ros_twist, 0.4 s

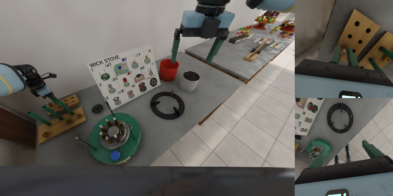R 499 -146 373, 0 0 -100, 0 -100 0, 110. L 568 585 58, 1 0 -100, -64 -77 -1, 23. Base. Camera 184 0 543, 64 0 -77, 1 -100 0

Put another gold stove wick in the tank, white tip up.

right_twist: {linear: {x: 0.000, y: 0.000, z: 0.000}, angular: {x: 0.00, y: 0.00, z: 0.00}}
right_gripper: {position: 0.110}
left_twist: {linear: {x: 0.000, y: 0.000, z: 0.000}, angular: {x: 0.00, y: 0.00, z: 0.00}}
left_gripper: {position: 0.006}
cmd_vel: {linear: {x: 0.000, y: 0.000}, angular: {z: 0.000}}
